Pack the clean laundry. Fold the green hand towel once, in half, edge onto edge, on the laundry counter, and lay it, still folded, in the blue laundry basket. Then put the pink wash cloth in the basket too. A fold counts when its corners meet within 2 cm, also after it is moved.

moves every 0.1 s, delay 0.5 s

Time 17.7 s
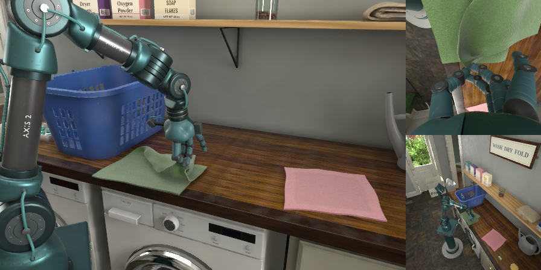C521 R490609475510598514537483591000t500484642i535578645m512500646r488489641l465578645

R518481544
R518487545
R517499544
R516509540
R512515529
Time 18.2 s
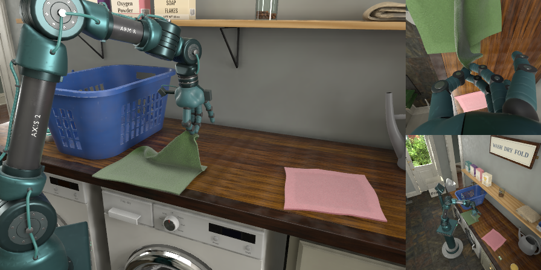C521 R497590493509599513537485592000t500484642i535578645m512500646r488489641l465578645

R507516515
R502511505
R500505502
hold
hold
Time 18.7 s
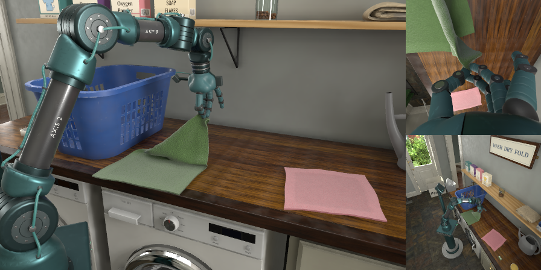C521 R506586515509599513537485592000t500484642i535578645m512500646r488489641l465578645

hold
hold
hold
R504507508
R508514516
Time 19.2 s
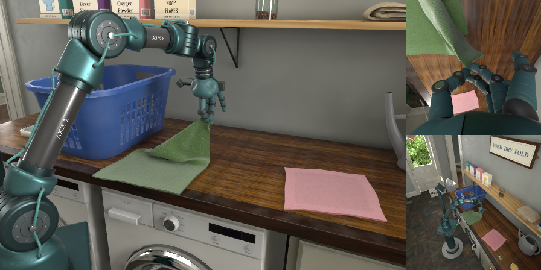C521 R508590520509599513537484592000t500484642i535578645m512500646r488489641l465578645

R511521522
R512523525
R513526525499500501500
R512526523
R509522519499500501500
R506516514
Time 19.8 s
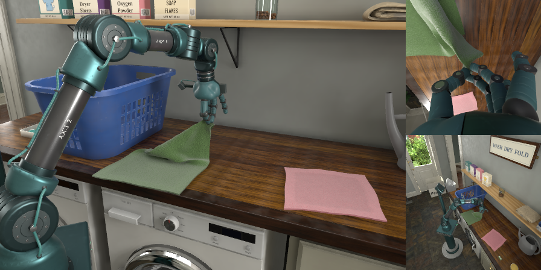C521 R510595525509599513537484592000t500484642i535578645m512500646r488489641l465578645

R504509507
hold
hold
hold
R499499499
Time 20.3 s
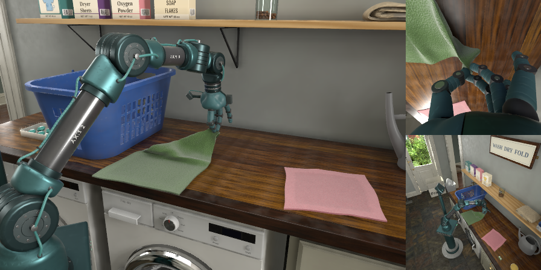C521 R516606535508599511537487592000t500484642i535578645m512500645r488489641l465578645

R495493492
R491486482501500499500
R487481472502500498500
R484480466502500499500
R483483462502500499500
R483490460503500499500
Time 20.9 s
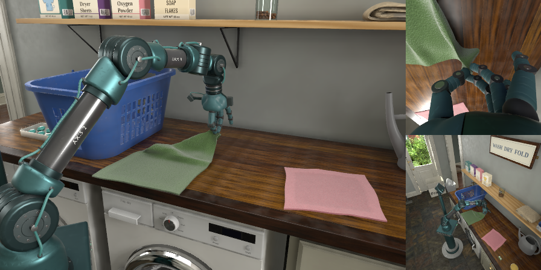C521 R516608536508599511537486592000t500484642i535578645m512500645r488489641l465578645

R482497459503500498500
R483504460503500498500
R484511461504500499500
R485517462504500499500
R486523465504500498500
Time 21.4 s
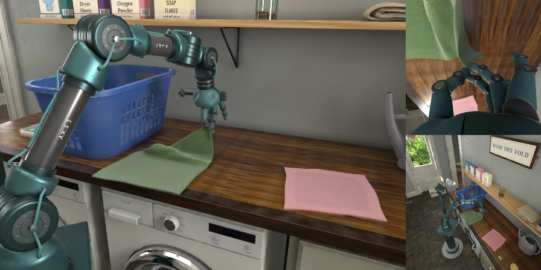C521 R508599520510598515536482591000t500484642i535578645m512500646r488489641l465578645

R487527468504500498500m500482490
R488531470503500499500
R490532473503500499500
R492528480502500499500
R494522486
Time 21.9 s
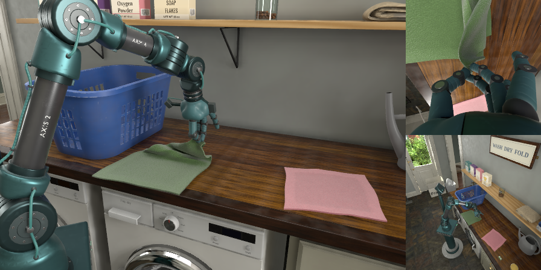C521 R500604500514597522536474590000t500484642i535578645m512500646r488489641l465578645

R497512492500500500500
hold
hold
hold
hold
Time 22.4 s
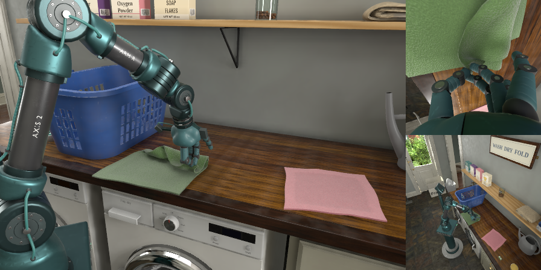C521 R494620486516595528535468588000t500484642i535578645m512500646r488489641l465578645

hold
R497502494502500501500
R495504488503499502500
R494504484503499502500
R493504484502499502500
R493502485
R494502487
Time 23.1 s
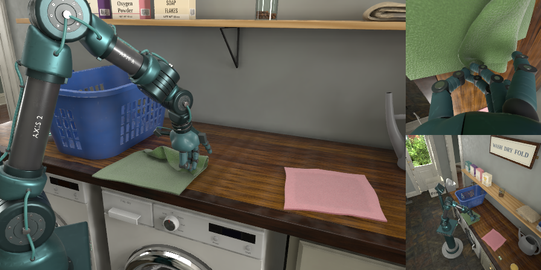C521 R494621485516595528535468588000t500484642i535578645m512500646r488489641l465578645

hold
hold
R500500500
hold
hold
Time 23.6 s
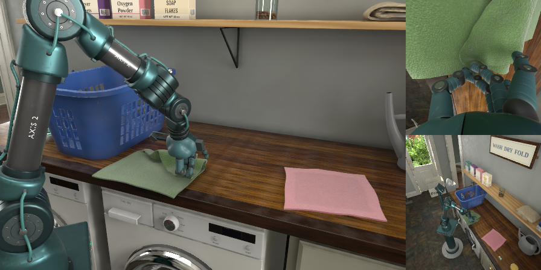C521 R491623478513594532535466587000t500484642i535578645m512500646r488489641l465578645

R504501508
R508502517
R510503521
R510502521
R509501519
R508500516
R505500510
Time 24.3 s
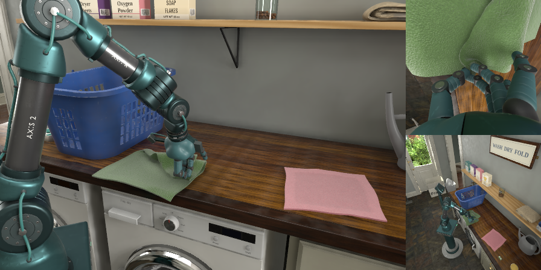C521 R491623477513594532535466587000t500484642i535578645m512500646r488489641l465578645

R502501504
hold
hold
hold
Rm500483491r500494496
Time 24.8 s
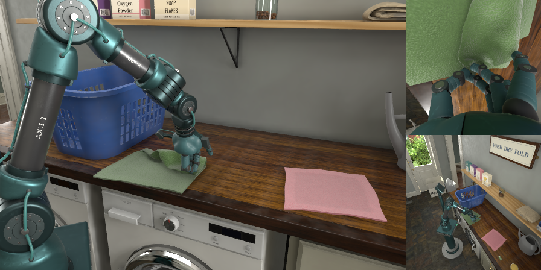C521 R496623488513594532535466587000t500484642i535578645m512500646r488489641l465578645

Rt500509496i500507496m500495496r500506501l500507496
Rt500494501i500517490m500516501r500524505l500514492
Rt500484502i500517490m500524501r500537505l500523485
Rt500481503i500513491m500525501r500534505
Rt500485502i500512491m500527500r500531502
Rm500521499r500517500l500505496
Rt500496500m500509500r500506500
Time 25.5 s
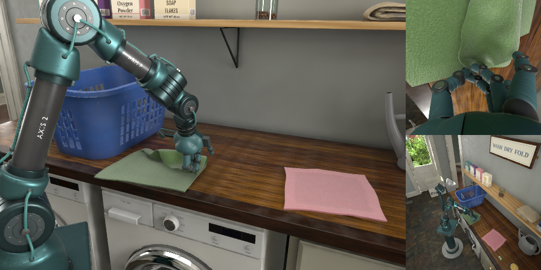C521 R496623488513594532535466587000t500484642i535581644m512501645r488492641l465581644

Rm500499500r500499500
Rt500502500m500499501r500499500
Rt500506499i500498502m500497500r500497500l500498501
Rt500499500i500499500m500499500r500499500l500499500
Rt500501500l500500499
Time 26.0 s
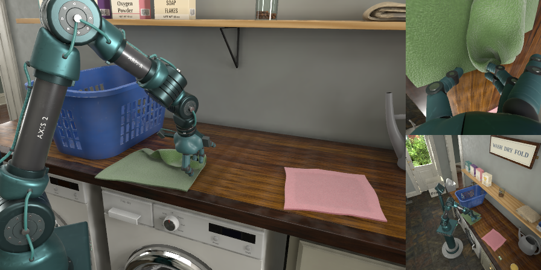C521 R496624488513594532535466587047t500469644i535602630m512535646r488533646l465602630

Rt500497500i500501499m500498500r500499500
R500500499499499501500i500504496l500501500
R498500495496498502500i500504496l500500501
R497500490492497503500i500504496l500501500
R496499488491496503500i500502498
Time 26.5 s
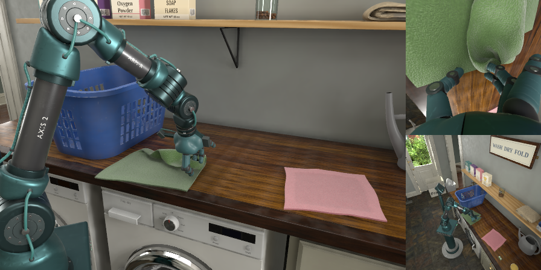C521 R496624488513594532535466587044t500470644i535600632m512533646r488531646l465601630

R495499488491496503500
R495499487491497503500
R494499485490498503500
R492499482490499503500
R491499481490500503500
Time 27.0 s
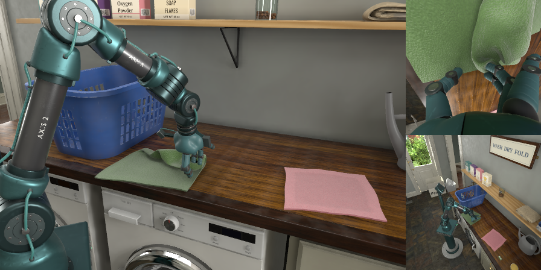C521 R495624485509596525533473591045t500468644i535600632m512531646r488531646l465603629

R492499481490500503500i500503498
R494499485492500503500
R497500492i500504496
hold
R500500500i500502498
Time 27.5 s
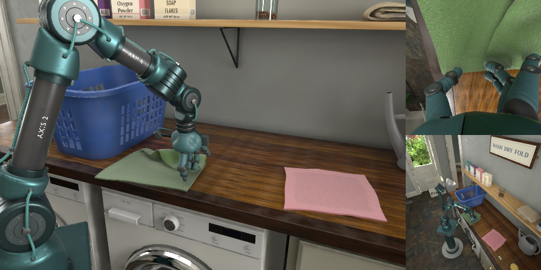C521 R492623477503600509530491595045t500467644i535599633m512531646r488530646l465603629

hold
R500497501
R500488501
R501478503
R502470508
R504468515500500502500
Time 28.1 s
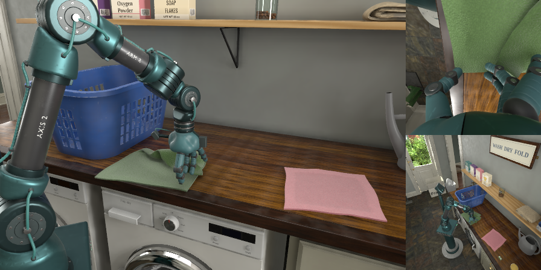C521 R489623472500600500530500595045t500467644i535603629m512531646r488530646l465603629

R506470524501500506500
R508476531503500509500
R509481533503500509500
R508483534503500509500
R508483535503500509500
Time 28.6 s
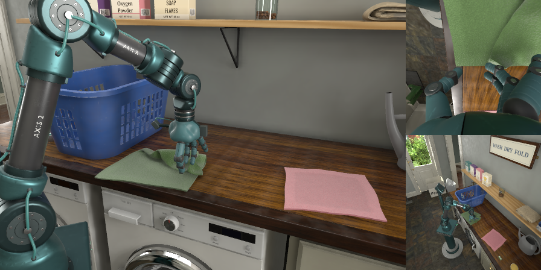C521 R490613474500600501530500595045t500467644i535603629m512531646r488530646l465603629

R508485531503500508500
R507489524502500507500
R504493516502500505500
R502497507
hold
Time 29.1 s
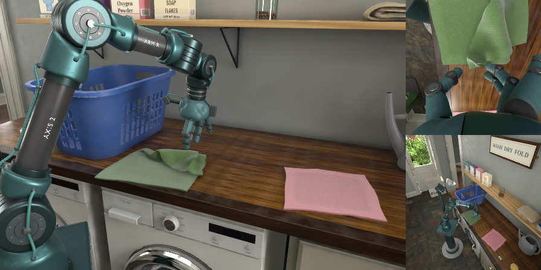C521 R494601491485599504530500595045t500467644i535603629m512531646r488530646l465603629

R500500500
hold
hold
R500502498499509500500t500502500m500498500r500498500
R501503495498520499500t500504500m500496500r500496500
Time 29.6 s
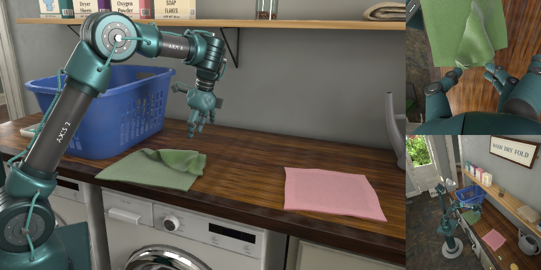C521 R496596500477597507530500595045t500467644i535603629m512531646r488530646l465603629

R501504492496530497500m500496500r500496500
R501505490495537496500i500499501m500498500r500498500l500499500
R501506490495541495500t500509498i500496504m500493499r500493499l500498502
R501506489495543495500t500501500i500500501m500498500r500499500l500500499
R501507490494543495500t500505499i500498501m500496499r500496499l500501499
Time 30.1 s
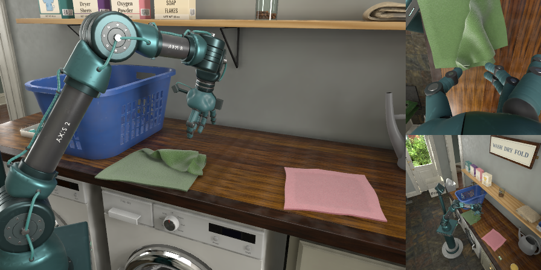C521 R496597499478597508538501593044t500468644i535603629m512530646r488530646l465603629

R501507491494542496500t500498501i500501499m500501501r500502501l500503497
R500508493495542497500i500502498
R499509493496542498500i500503498m500502501
R499511494496543500500i500504496r500501500
R499512495496542501500i500502498
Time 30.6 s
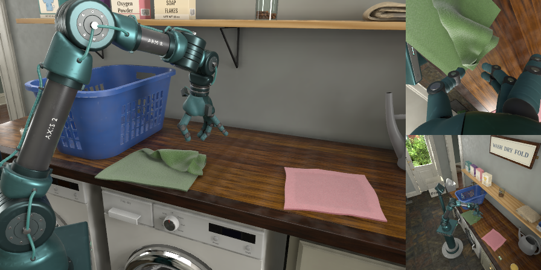C521 R497600494492599511589503546033t500473644i535602630m512525646r488524646l465600632

R499513496496541501500
R498512496497539501500
R498509497498529500500
R499506498499518500500
R499503500499509500500
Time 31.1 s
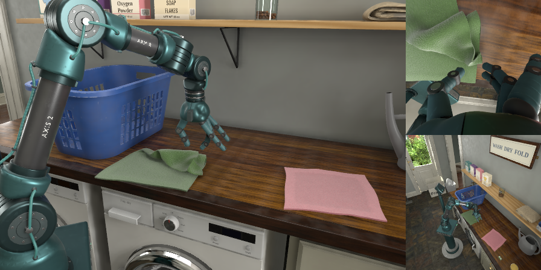C521 R497605490500600504596501471035t500472644i535602630m512526647r488526647l465599632

R500501500
hold
hold
R500508500
R500516500
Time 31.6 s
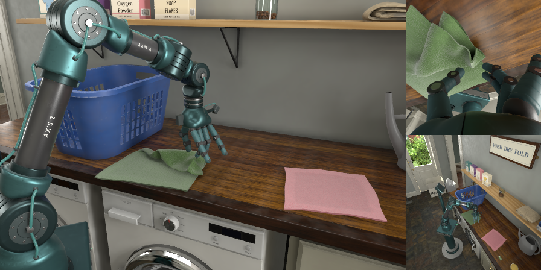C521 R496610489500600500568500427035t500472644i535602629m512526647r488526647l465599632

R500520500
R500519499
R500518499
R500515500
R500509500
R500503500
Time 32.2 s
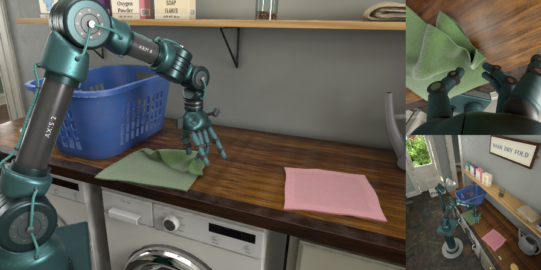C521 R496613489500600500567500426035t500472644i535602629m512526647r488526647l465599632

hold
hold
Rt500502500m500498500r500498500
Rt500505500m500495500r500495500
Rm500495500
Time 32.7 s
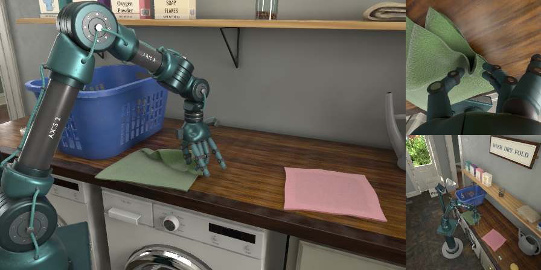C521 R496621489500600500568500426035t500472644i535602629m512526647r488526647l465599632

Rt500505500m500495500r500495500
Rt500505500m500495500r500495500
Rt500505500m500495500r500495500
Rt500505500m500495500r500495500
Rt500505500m500495500r500495500
Rt500505500m500495500r500495500
Rt500505500m500495500r500495500
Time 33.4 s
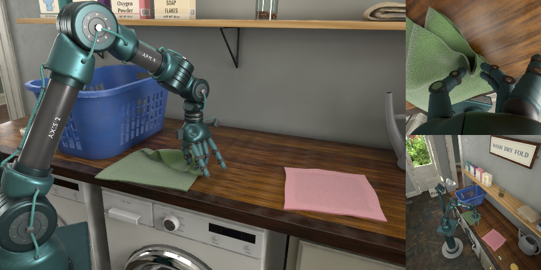C521 R496621489500600500568500426027t500476644i535602629m512521647r488521647l465599632

Rt500505500m500494500r500495500
Rt500505500m500494500r500495500
Rt500505500m500494500r500495500
Rt500505500m500494500r500495500
Rt500506500m500493500r500494500
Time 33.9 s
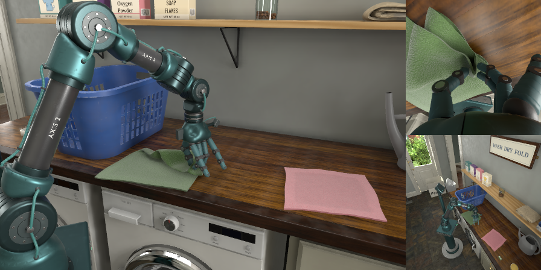C521 R496621489500600500568500426014t500482644i535602629m512514647r488514647l465599632

Rt500502499m500492499r500493499
Rr500493499
Rt500510496m500491496r500493497l500503497
Rt500520491i500495504m500485492r500487493l500500499
Rt500529486i500494505m500478488r500481489l500497502
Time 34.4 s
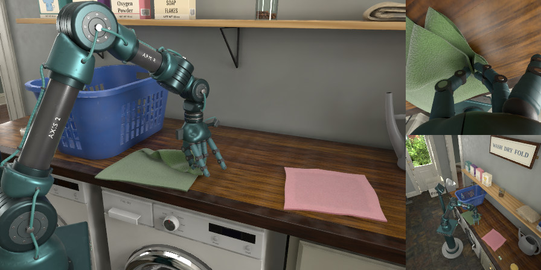C521 R496621489500600500568500426004t500486645i535602629m512508648r488509647l465599632

Rt500530484i500494505m500477487r500480488l500495504
Ri500494505r500480489l500495503
Ri500494505l500497502
Ri500493505l500498501
Ri500493504
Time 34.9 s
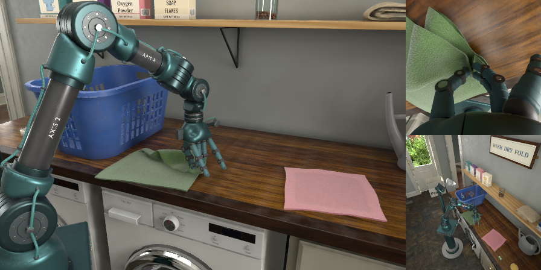C521 R496621489500600500567500426002t500485646i535600631m512506648r488505647l465597634

R499499500501500500500i500495503l500502499
R497493498503497498500i500494503
R495487495505494495500i500493504
R492485492507492493500
R491487491507491493500i500494503
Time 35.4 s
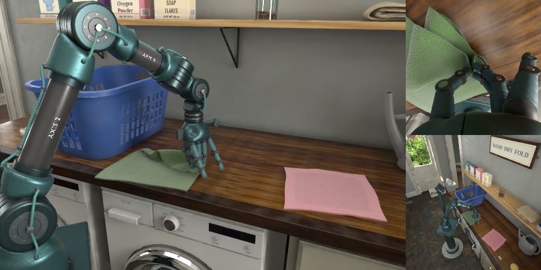C521 R496621489500600500567500426002t500485646i535590639m512506648r488505647l465586642

R491490491508490494500
R491494490508490494500
R491497489509491494500i500498501
R491499489509490494500
R492501489509490494500
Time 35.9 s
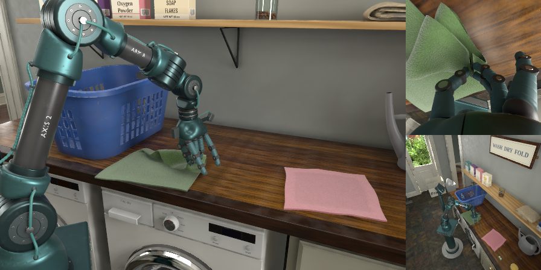C521 R494616486507599508574500432002t500485646i535582643m512506648r488504647l465588641

R492503489508491495500
R491505487509491495500
R491508487510491495500
R491510487510492496500
R491511487509493496500
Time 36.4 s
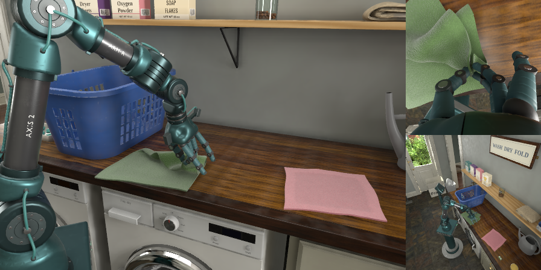C521 R489614482515596525585501447001t500485646i535578645m512506648r488504647l465588640

R492510489508493497500
R494508491507494497500
R497505495
hold
hold
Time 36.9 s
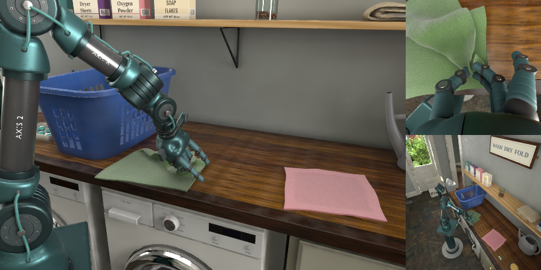C521 R485618475518588543592501460001t500485646i535578645m512506648r488504647l465588640

hold
R500501499502501499500
R499502497504502498500
R498503495505503498500
R498503496506503498500
R498503496506502498500
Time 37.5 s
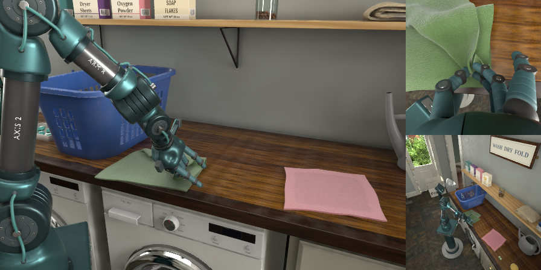C521 R483620473518584551594500466001t500485646i535578645m512506648r488504647l465588640

R499503496505502498500
R500502496505502498500
R500501497504502499500
hold
hold
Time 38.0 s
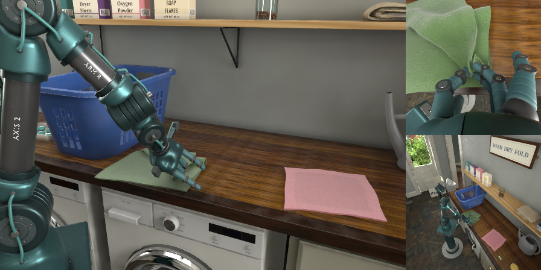C521 R482621471523579557593500463001t500485646i535578645m512506648r488504647l465588640

hold
hold
hold
Rt500522488i500504498m500484490r500487492l500502498
Rt500503496i500513493m500504497r500506498l500504497
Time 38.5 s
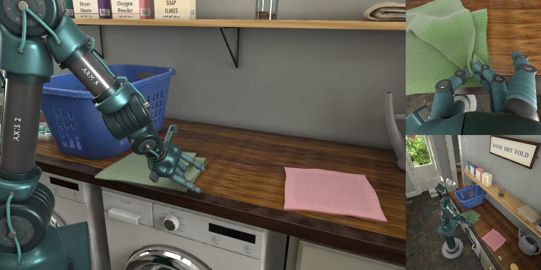C521 R482622470526575561592500460001t500485646i535578645m512506648r488504647l465588640

Rt500484499i500514492m500517499r500522500l500511492
Rt500478499i500520486m500523499r500521500
Rt500477500i500513491m500525500r500525501
Rt500485500i500511492m500515500r500514500
Rt500493500l500504497
Rr500502500l500504496
Rl500504496
Ri500502498
hold
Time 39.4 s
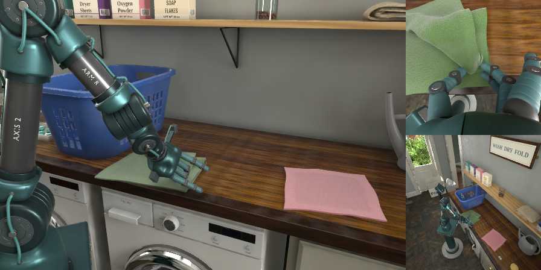C521 R482622470526575561592500460036t500472644i535598633m512526647r488526646l465597634

hold
hold
R500493499496499501500
R501484498491498503500
R504479499487498505500
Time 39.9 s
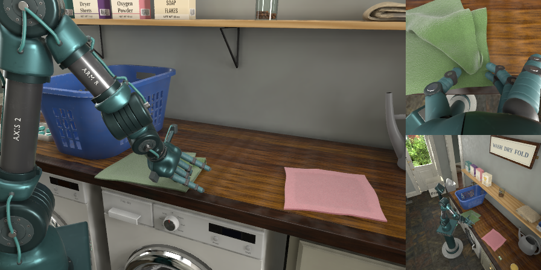C521 R482622470526575561592500460050t500465644i535601631m512533647r488533646l465601630

R507480502485498506500
R511484506484498503500
R514488511484498500500
R516492515484498499500
R517495517484498499500
R518497518483498499500
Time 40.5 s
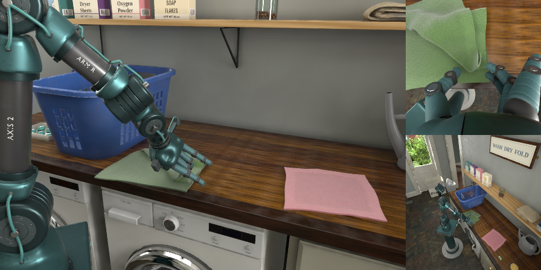C521 R483616469521584551593500462050t500465644i535601631m512533647r488533646l465602629

R518500520483498500500
R518505522484499502500
R518510522485501503500
R516511520487502503500
R513510516490502503500
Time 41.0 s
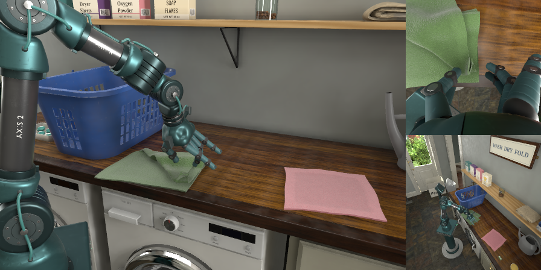C521 R492611476519596522594489468050t500465644i535601631m512533647r488533646l465602629

R507506509494501502500
hold
hold
hold
R500505495
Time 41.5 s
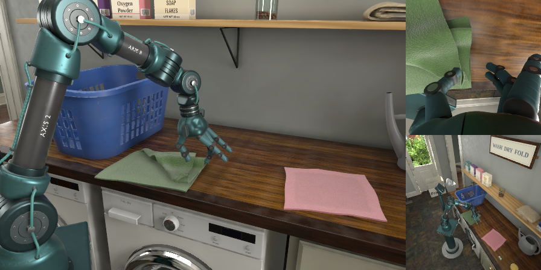C521 R500614485514599499594486470050t500465644i535601631m512533647r488533646l465602629

R499511490
R498514487
R498513487
R497509487
R496506487
R496504487
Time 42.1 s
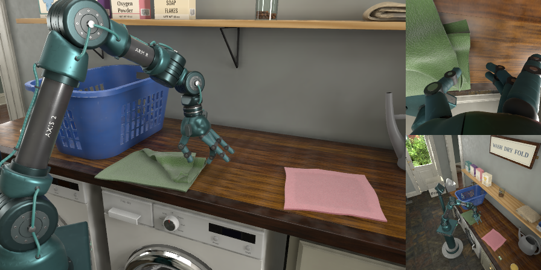C521 R501616486513599496594486470050t500465644i535601631m512533647r488533646l465602629

R496503488
R495502488
R495502488
R496502487
R496502486t500499500
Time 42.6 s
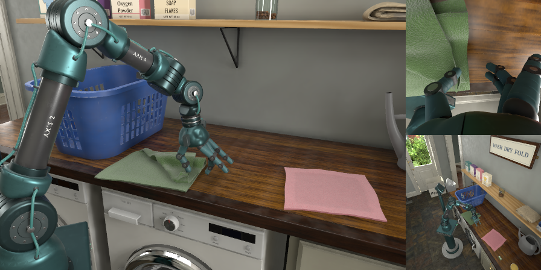C521 R499622479513599496594486470050t500465644i535601631m512533647r488533646l465602629

R497501486
R498500487
R498499487
R498499487
R498500486
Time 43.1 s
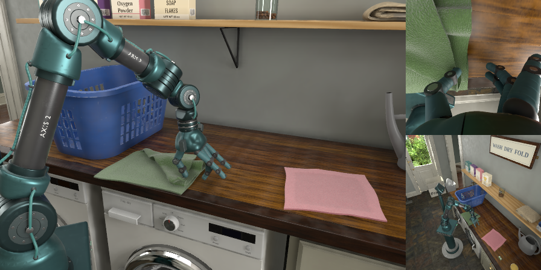C521 R497623473513599496594486470050t500465644i535601631m512533647r488533646l465602629

R499500486
R499499487
R499499487
R499495487
R499490488
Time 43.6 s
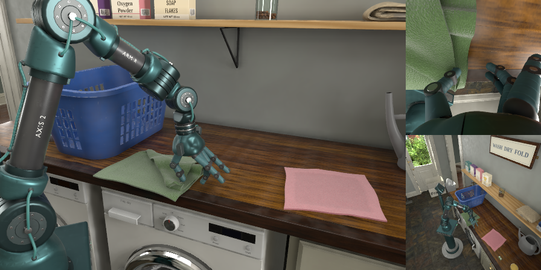C521 R496623466513599496594486470050t500465644i535601631m512533647r488533646l465602629

R499487490
R499488491
R499492495
hold
hold
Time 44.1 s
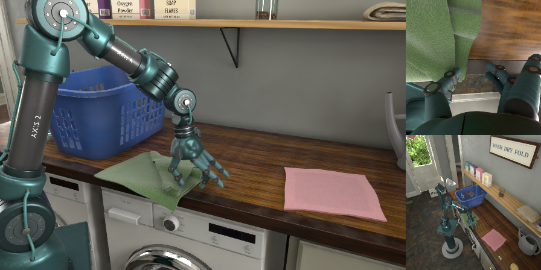C521 R495622459513599496594486470050t500464644i535601631m512533647r488533646l465602629

hold
hold
hold
R499500502i500502498
R494497509500501502500t500504500m500496500r500496500
